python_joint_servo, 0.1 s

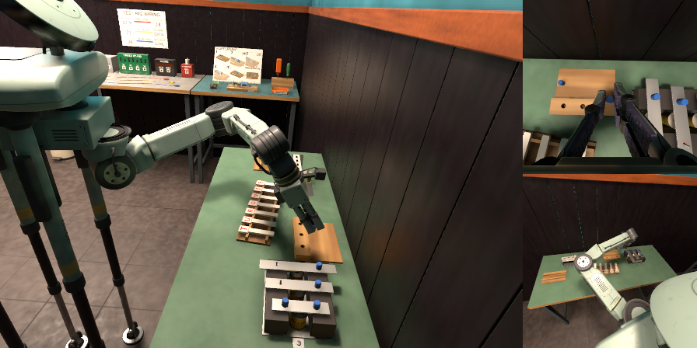R joints -27 105 78 105 -78 -87 111, 766 -240 123, 51 -9 -85, -18 -98 0, 13. Torso joints 619. Base. Camera 511 -833 607, 16 86 -49, 99 -15 6
arm.servo_j([-0.475, 1.831, 1.360, 1.835, -1.366, -1.511, 1.931])
arm.gripper.move(0.013)
torso.move(0.619)
base.move(0.000, 0.000, 0.000)

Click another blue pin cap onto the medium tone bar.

arm.servo_j([-0.389, 1.849, 1.356, 1.871, -1.385, -1.530, 1.872])
arm.gripper.move(0.000)
